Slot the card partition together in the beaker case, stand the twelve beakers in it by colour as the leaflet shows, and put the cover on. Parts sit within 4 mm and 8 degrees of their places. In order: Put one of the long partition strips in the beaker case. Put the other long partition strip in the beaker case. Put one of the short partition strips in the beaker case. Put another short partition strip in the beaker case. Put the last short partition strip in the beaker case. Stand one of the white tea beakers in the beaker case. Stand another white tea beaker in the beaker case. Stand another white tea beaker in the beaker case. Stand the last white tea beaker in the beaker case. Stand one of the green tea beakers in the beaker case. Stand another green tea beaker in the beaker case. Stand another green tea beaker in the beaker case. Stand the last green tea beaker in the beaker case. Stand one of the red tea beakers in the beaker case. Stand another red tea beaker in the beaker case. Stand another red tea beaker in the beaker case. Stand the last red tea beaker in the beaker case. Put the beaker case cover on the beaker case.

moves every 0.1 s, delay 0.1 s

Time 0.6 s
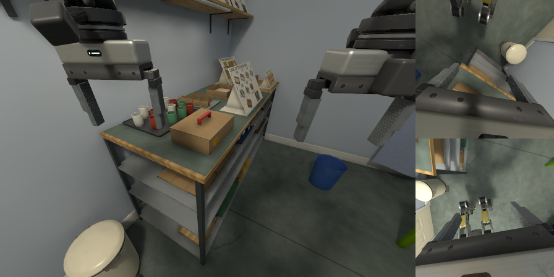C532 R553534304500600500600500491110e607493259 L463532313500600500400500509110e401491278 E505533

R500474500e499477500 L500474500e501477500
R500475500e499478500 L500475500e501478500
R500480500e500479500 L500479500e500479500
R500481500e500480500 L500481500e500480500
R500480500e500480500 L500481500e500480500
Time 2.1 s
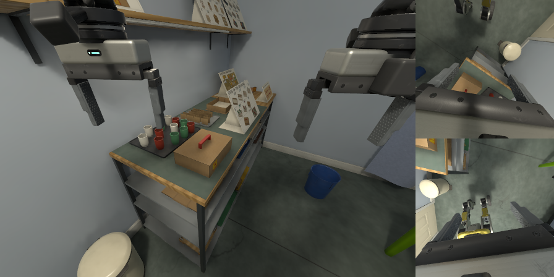C532 R552534304500600500600500491110e607493259 L463532313500600500400500509110e401491278 E505533

hold
hold
hold
hold
B500500497
B501500488
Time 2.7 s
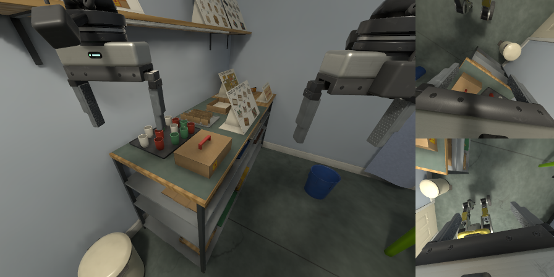C532 R553534304500600500600500491110e607492259 L463532313500600500400500509110e401490277 E505533

B503500475
R501500500 B505500462
L501500501 B506500450
R501500500 B506500441
R501500499 L501500500 B507499433
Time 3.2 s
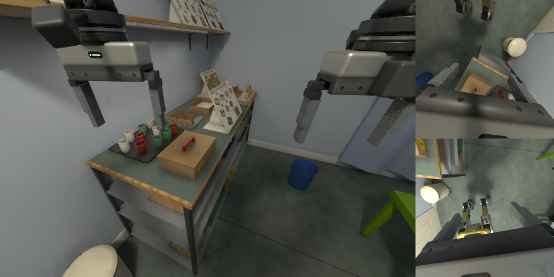C532 R553534304500600500600500491110e607492261 L463532313500600500400500509110e400490275 E505533

B508499427
R501500500 B509499424
L501500500 B509500422
B509500423
B508499425
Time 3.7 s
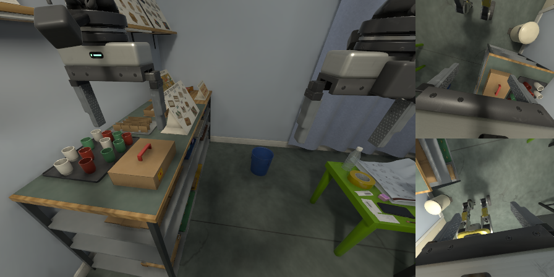C532 R553534304500600500600500491110e607492261 L463532313500600500400500509110e400490274 E505533

L500499500 B507499431
B507499438
B506500447
L499500500 B505500457
R499500500 B503500469
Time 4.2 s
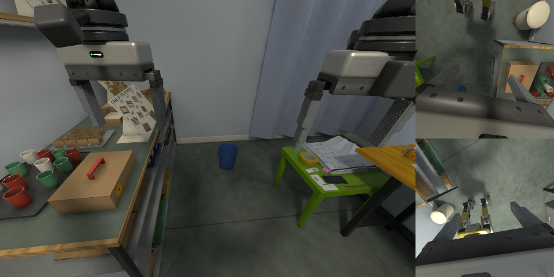C532 R553534304500600500600500491110e607492260 L463532313500600500400500509110e401490276 E505533

L499500499 B502500481
hold
R499500501 L498500500 B504500500
R499500501 B509500503
B516500504
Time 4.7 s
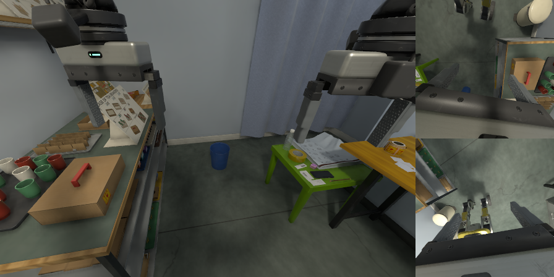C532 R553534304500600500600500491110e608492259 L463532313500600500400500509110e401490278 E505533

B522500504
B528500505
B534500506
B539500508
B544501509
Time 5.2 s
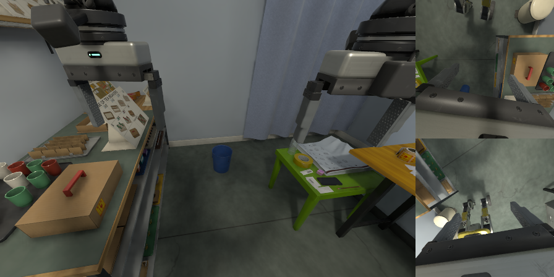C532 R553534304500600500600500491110e607492257 L463532313500600500400500509110e401490276 E505533

B549501510
B554501511
B558500512
B561500512
B564501513
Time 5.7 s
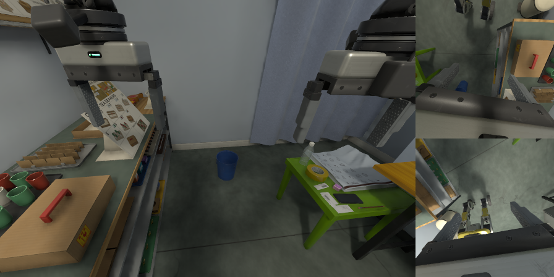C532 R553534304500600500600500491110e607492255 L463532313500600500400500509110e401490275 E505533

B567501514
B570501514
B572501514
B574501515
B575501515
